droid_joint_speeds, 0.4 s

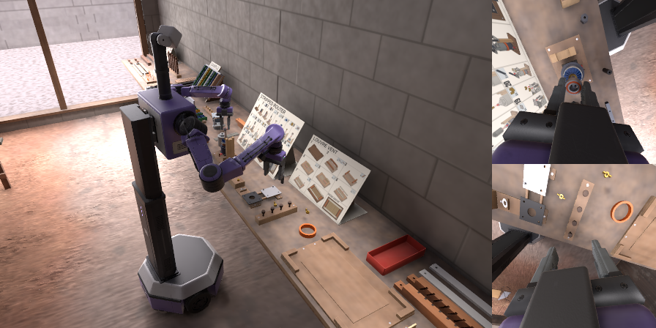R joints 135 115 58 120 27 138 112, 331 -500 253, 0 0 -100, 42 -91 0, 64. L joints 69 46 108 110 -53 -112 -27, 437 118 216, -14 -19 -97, -81 59 0, 31. Torso joints 813. Base. Camera -500 -1548 1131, 46 71 -52, 84 -55 -1

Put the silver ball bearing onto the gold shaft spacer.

[0.00, 0.00, 0.00, 0.00, 0.00, 0.00, 0.00, 0.32, -0.02, 0.00, -0.01, -0.01, -0.03, 0.02, -0.02, 0.78, 0.000, 0.000, 0.000, 0.000]
